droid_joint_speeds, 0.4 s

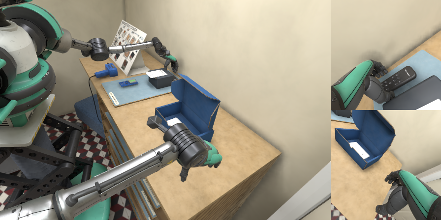R joints 87 72 -82 96 94 -52 -12, 555 -311 935, 0 1 -100, 83 55 0, 75, tips 15 2 124, 21 91 125, 4 92 125, -13 92 121, -27 92 108. L joints 57 39 -23 53 35 -60 13, 672 482 852, 2 0 -100, -94 -34 -2, 56, tips 15 -12 124, 21 -83 126, 4 -83 125, -12 -84 122, -27 -86 109. Torso joints 241. Base. Camera 386 -575 1366, 20 76 -61, 98 -20 7

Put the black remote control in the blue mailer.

[0.00, 0.00, 0.00, 0.00, 0.00, 0.00, 0.00, 0.22, 0.000, 0.000, 0.000, 0.000, 0.000, 0.000, 0.000, 0.000, 0.000, 0.000, 0.000, 0.000, 0.000, 0.000, 0.000, -0.01, -0.01, 0.00, -0.03, 0.00, 0.04, -0.01, 0.40, 0.000, 0.000, 0.000, 0.000, 0.000, 0.000, 0.000, 0.000, 0.000, 0.000, 0.000, 0.000, 0.000, 0.000, 0.000, 0.000, 0.000, 0.000, 0.000]
